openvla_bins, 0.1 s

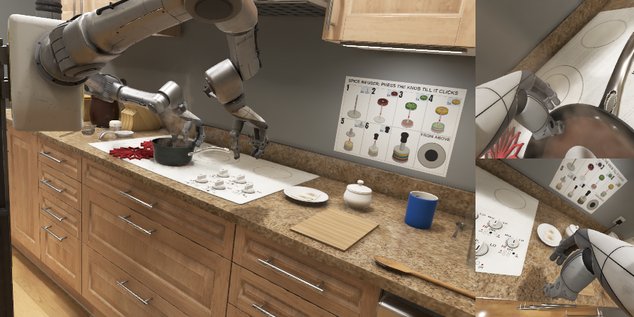R 24 -15 1098, -10 96 24, 86 -4 52, 47, tips 13 19 134, 26 82 136, 7 83 135, -11 43 71. L -188 -61 1595, -10 96 24, -77 8 -63, 32, tips 15 -27 134, 25 -75 135, 7 -75 135, -12 -75 132. Base. Camera 424, 10 -96 -25

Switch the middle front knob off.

128 128 128 128 128 128 115 128 128 128 128 128 128 128 128 128 128 128 128 128 128 128 128 128 128 78 128 128 128 128 128 128 128 128 128 128 128 128 128 128 128
